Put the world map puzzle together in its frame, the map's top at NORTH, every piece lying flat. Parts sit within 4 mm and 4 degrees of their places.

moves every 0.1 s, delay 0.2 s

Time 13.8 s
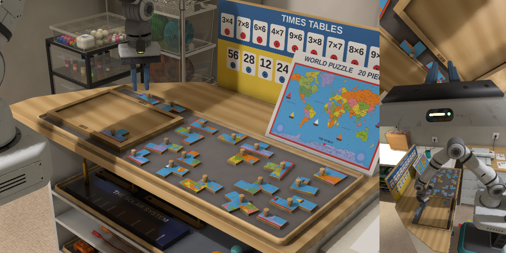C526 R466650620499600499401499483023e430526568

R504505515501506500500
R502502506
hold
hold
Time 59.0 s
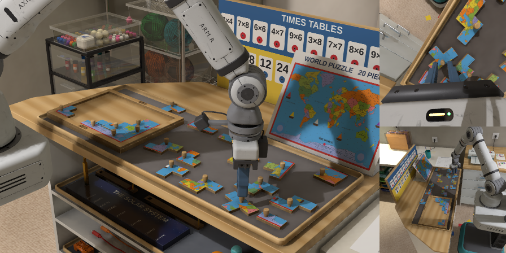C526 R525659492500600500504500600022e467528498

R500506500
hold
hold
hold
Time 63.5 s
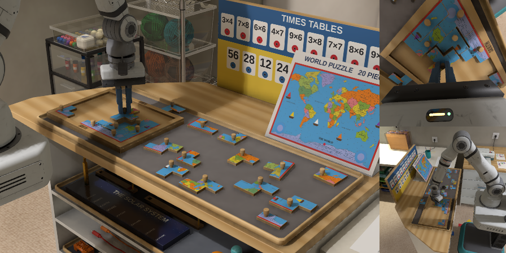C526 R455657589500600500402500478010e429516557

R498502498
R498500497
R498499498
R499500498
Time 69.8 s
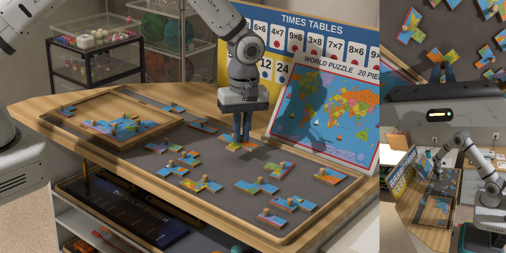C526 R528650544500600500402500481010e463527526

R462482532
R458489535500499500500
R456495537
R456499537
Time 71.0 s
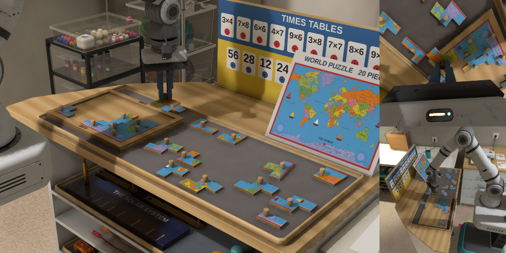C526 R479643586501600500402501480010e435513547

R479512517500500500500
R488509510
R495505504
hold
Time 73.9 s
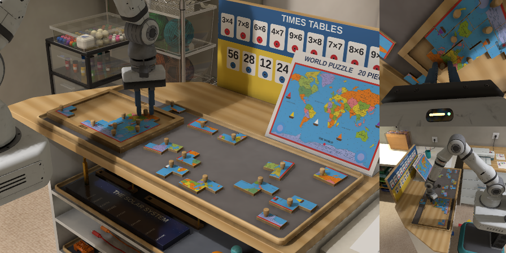C526 R469659594500600500402500481022e436521558

R507480498500494500500
R516485496500488500500
R525491492500482500500
R535495489500477500500
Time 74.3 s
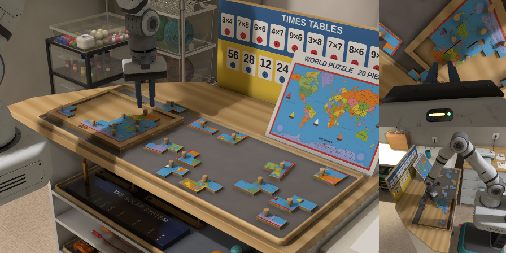C526 R471652593501600500403501476022e434517554

R542498486500474501500
R547500485500472500500
R549501484500472500500
R546503485500472499500
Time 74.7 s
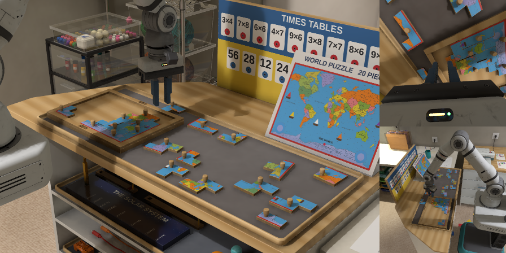C526 R485650588500600500416500446022e442520550

R541505487500473500500
R532506490500475500500
R524505493500480499500
R514504495500487499500
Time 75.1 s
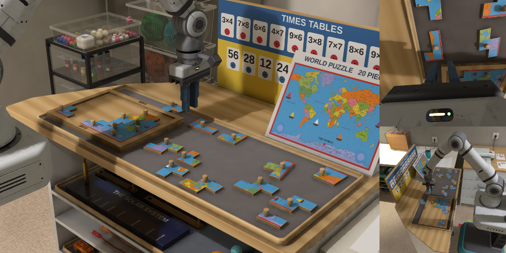C526 R503651583499600500442500419022e451525547

hold
hold
hold
R499506500
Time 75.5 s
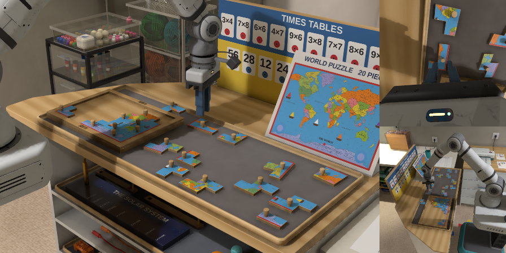C526 R508653581500600500455500411022e453527546

R499512500
R499518500
R500518500
R500516500
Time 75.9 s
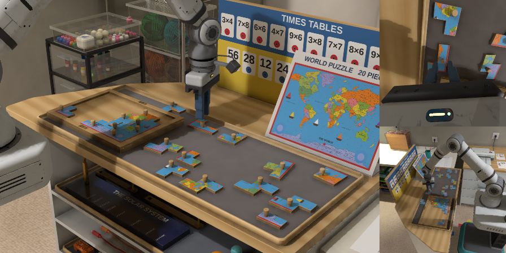C526 R507657581500600500455500411022e455529548

R500512500500500500484
R500506500
hold
hold
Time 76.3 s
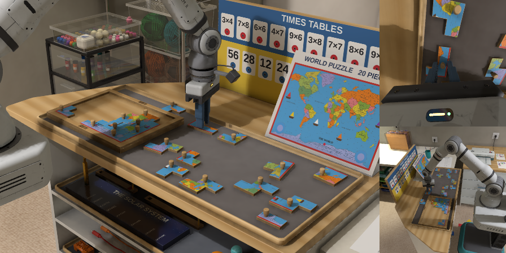C526 R507662581500600500455500411013e457532549

R500499500
R500491500
R500482500
R499473500500504500500
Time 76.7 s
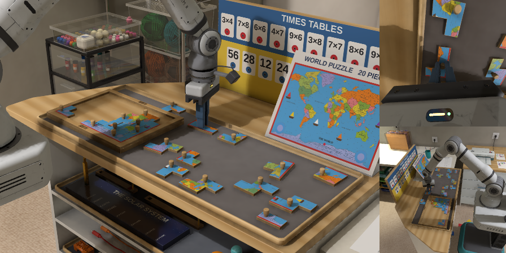C526 R507661581500600500455500411010e457532549

R498470501500509500500
R496471502500517500500
R494476503500524500500
R492482504500529500500
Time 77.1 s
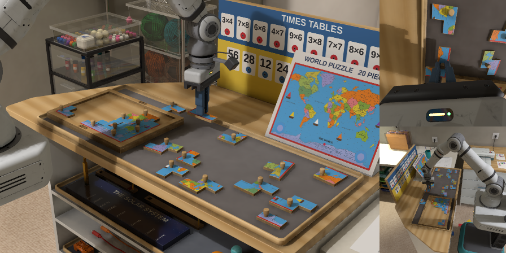C526 R507650581500600500445500417010e452525546

R490487504500531501500
R489493504500531500500
R490497504499531500500
R490500505499531500500
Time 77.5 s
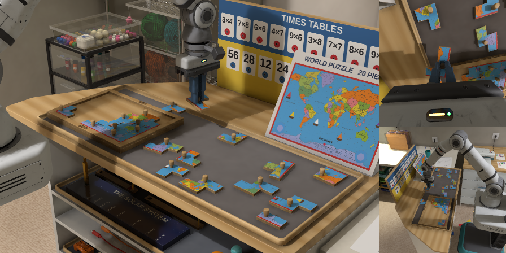C526 R503644583500600500416500446010e448521545

R490500505500531500500
R490500504500531500500
R490499504500531500500
R490500504500531500500
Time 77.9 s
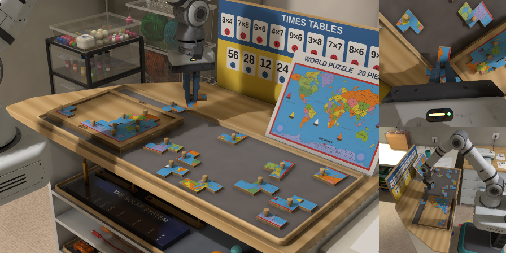C526 R499644585500600500401500487010e446520546

R490500505500531500500
R490500504500532500500
R490499504500532500500
R490499504500531500500
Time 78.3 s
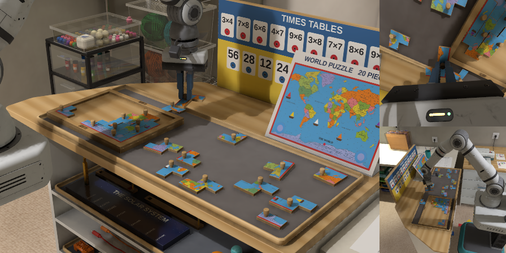C526 R495644587500600500405500530010e444519548

R490499505500531500500
R490500505500531500500
R490500505500531500500
R490500504500531500500
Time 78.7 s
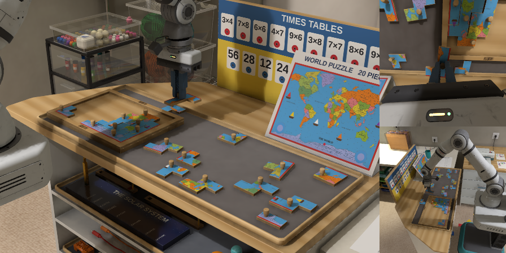C526 R491644589500600500426500568010e442518548

R490500504500531500500
R489500504500531500500
R489500505500532500500
R490500505500532500500
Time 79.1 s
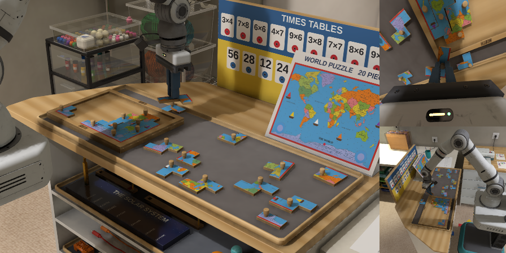C526 R487644590500600500461500592010e440517549

R491500505500531500500
R490500504500531500500
R490502504500531500500
R491505504500531500500
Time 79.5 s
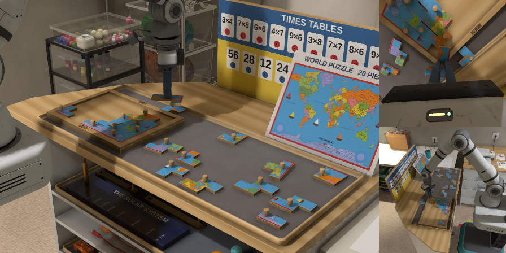C526 R483645592500600500504500600010e438517550

R492507503500530500500
R494508503500525500500
R496507502500519500500
R498505501500511500500
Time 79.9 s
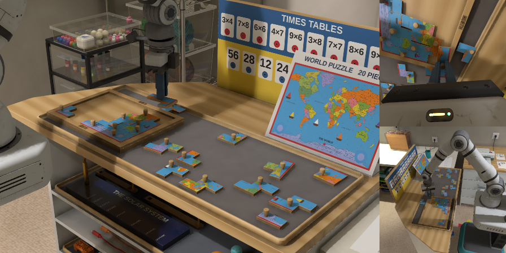C526 R480647594500600500543500590010e437517552

hold
hold
hold
hold
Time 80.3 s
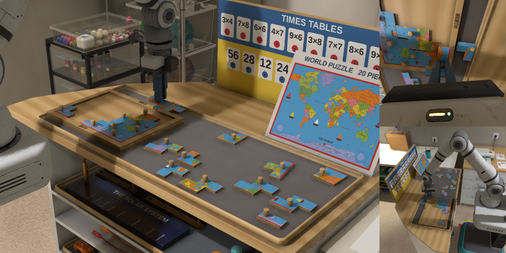C526 R479648594500600500552500585010e437518553

R500508500
R500517500
R500521500
R500516500
R500511500
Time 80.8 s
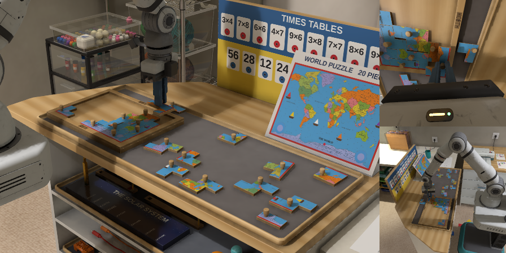C526 R479654594499600500552501585010e439521555

R500507500
R500505500
R500504500
R500504500
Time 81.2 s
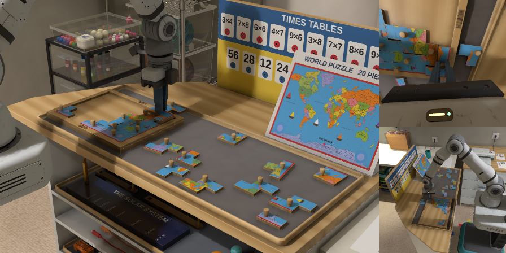C526 R479657594500600500552500585010e441523556

R500503500
R501502499
R501500498
R501500498
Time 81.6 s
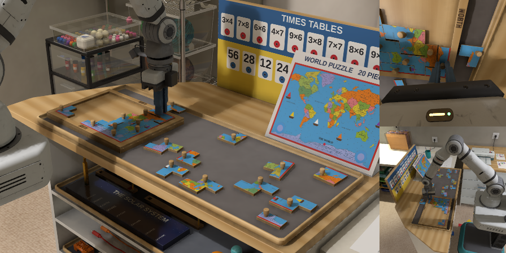C526 R480659594500600500552500585010e442524557

hold
hold
R501501499500500500512
hold
hold
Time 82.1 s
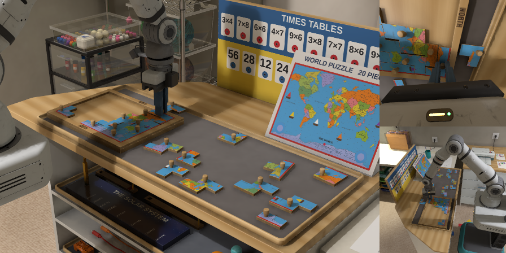C526 R480659594499600500552500585010e442524557

hold
hold
hold
R500494500
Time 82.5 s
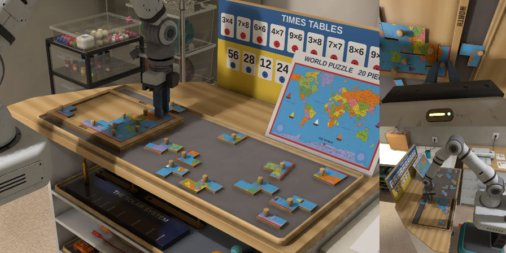C526 R480659594499600500552500585022e442524557

R499485500
R500479497500499499500
R501479492500497500500
R502485483500494500500
R503490473500490500500
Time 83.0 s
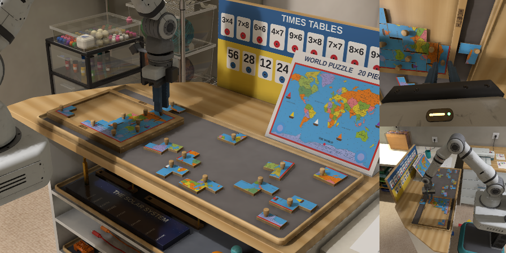C526 R480653593500600500551500586022e439520553

R505495461500487500500
R507498452500485500500
R508500447500485500500
R507500446500485500500
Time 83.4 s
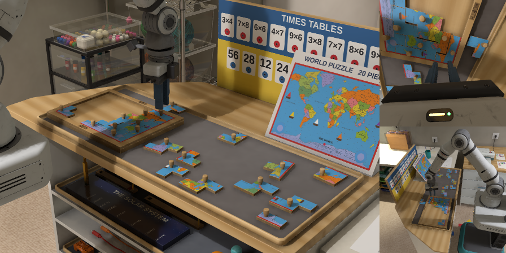C526 R481650581500600500538500592022e440515545

R507499446499485500500
R507499445499485500500
R508500445499485500500
R507502445500485500500
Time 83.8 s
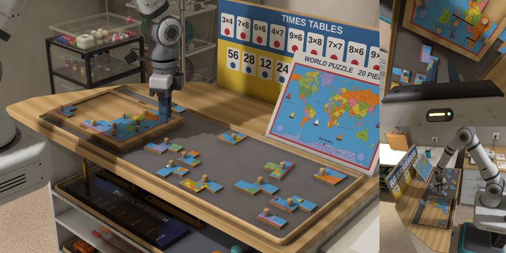C526 R484650559500600500518500598022e442512534

R507504449500485500500
R506505455499485500500
R505507464499487500500
R504508474499489500500
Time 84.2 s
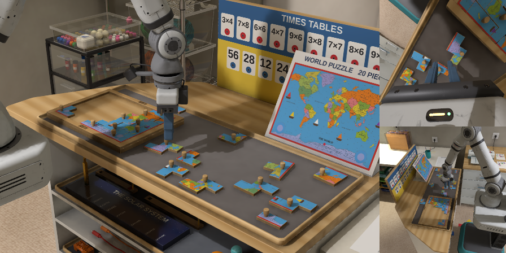C526 R487651538500600501497499600022e445511523

R502506485500493500500
R501503494
hold
R500500500
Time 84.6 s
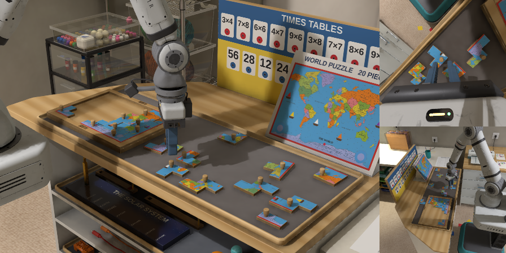C526 R488653529500600501484499599022e448512519

hold
hold
R499504500
R499509500
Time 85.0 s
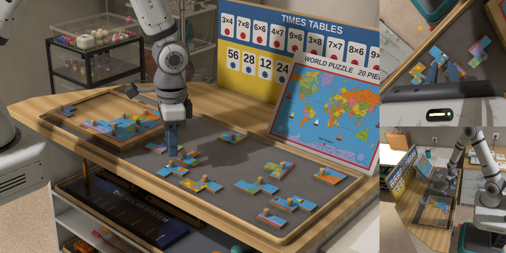C526 R488653529500600500484500599022e448512519

R499515500
R500518500
R500517500
R500512500
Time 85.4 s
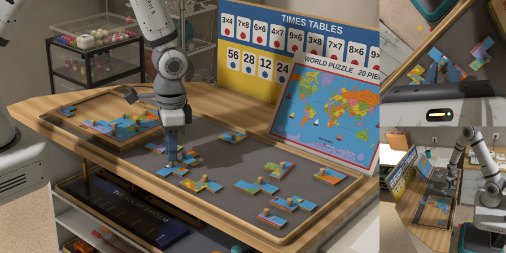C526 R488659529500600500484500599022e452515520

R499506500
hold
hold
R500499500500500500484
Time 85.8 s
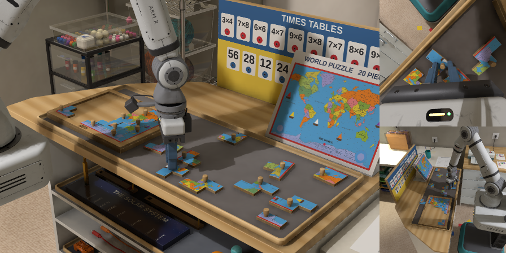C526 R488662529500600500484500599022e454517521

hold
hold
hold
hold
hold
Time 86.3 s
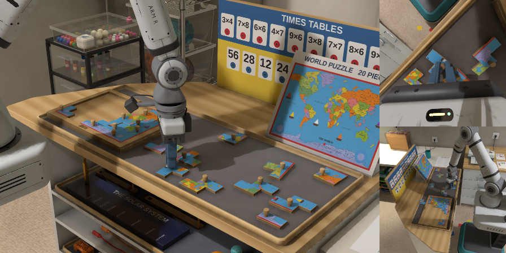C526 R488662529500600500484500599011e454517521

R500499500
R500490500
R500480500
R497470504
R492467510
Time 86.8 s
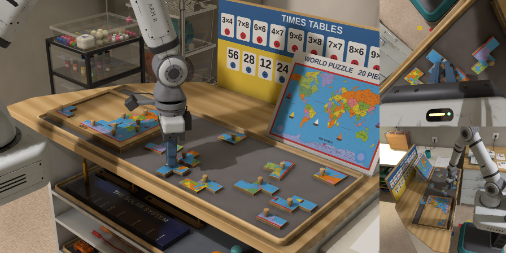C526 R488658529500600500484500599011e451514520

R485469519500501500500
R479473527500502500500
R472480537500502500500
R468486543500502501500
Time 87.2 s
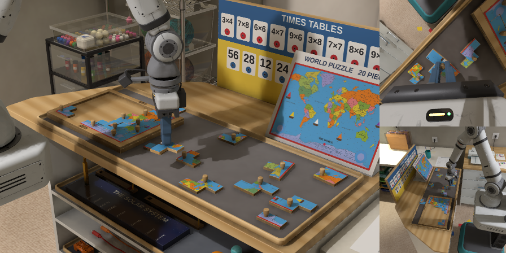C526 R483646535500600500485500599011e439506521

R465493546500502501500
R465497546500502501500
R464500546501502500500
R464500546501502500500
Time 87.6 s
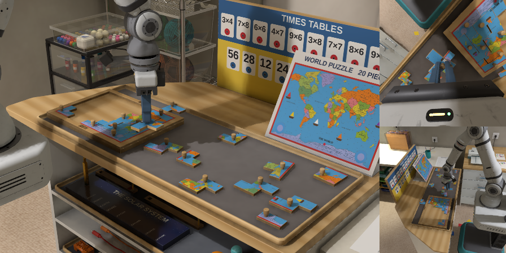C526 R469642553500600499488501599011e429503529

R464500546501502500500
R465501547500502501500
R465503547500502501500
R466505546500502501500
